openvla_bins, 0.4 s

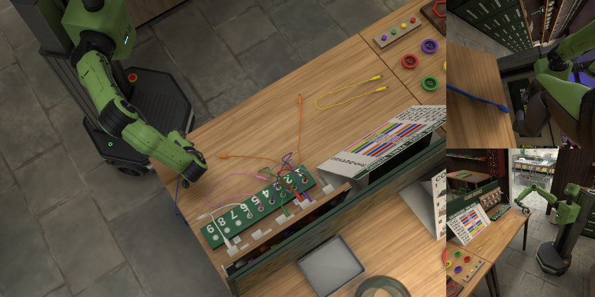R -138 -36 1796, 25 -29 92, -85 -52 7, 9, tips 17 30 106, 18 64 108, 6 43 74, -10 40 66. Base. Camera 2512, -6 -36 -93

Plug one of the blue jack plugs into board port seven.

129 132 142 153 155 76 24 128 128 128 128 128 128 128 128 128 128 128 128 128 128 128
